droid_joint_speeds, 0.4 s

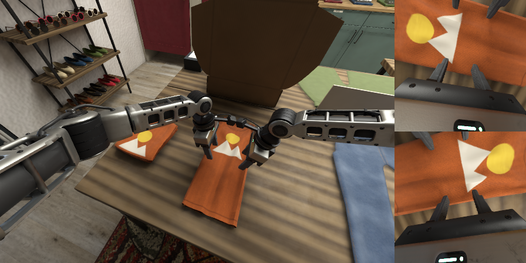R joints 76 48 -107 103 77 -52 -11, 423 -167 845, 9 24 -97, 93 -36 0, 55. L joints 65 5 -85 62 80 -72 -56, 466 -56 845, -10 -24 -96, -93 36 0, 55. Torso joints 469. Base. Head 0 49. Camera 118 0 1339, 66 0 -75, 0 -100 0

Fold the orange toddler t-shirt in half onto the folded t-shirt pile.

[-0.12, -0.07, -0.02, -0.12, -0.07, 0.10, -0.01, 0.50, -0.09, -0.07, -0.03, -0.14, -0.05, 0.09, -0.07, 0.50, 0.000, 0.000, 0.000, 0.000, 0.00, 0.00]
